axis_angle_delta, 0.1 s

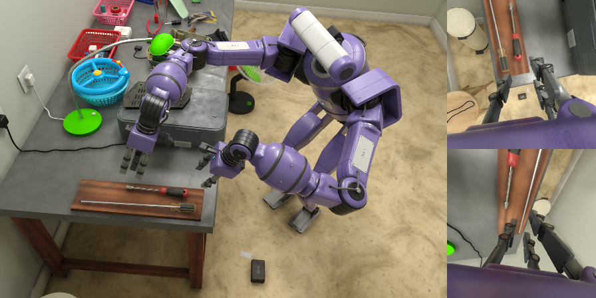R 847 -195 168, 41 -3 -91, 67 68 28, 22. L 678 -12 173, 17 -42 -89, -69 -70 20, 46. Camera 1152 526 1141, -46 -46 -75, -75 66 6

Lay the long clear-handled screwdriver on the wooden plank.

right position: 0.0 0.1 -0.1; rotation: 0.20 0.95 0.23 0.4
left position: 0.0 0.0 -0.1; rotation: -0.01 0.91 -0.42 0.3
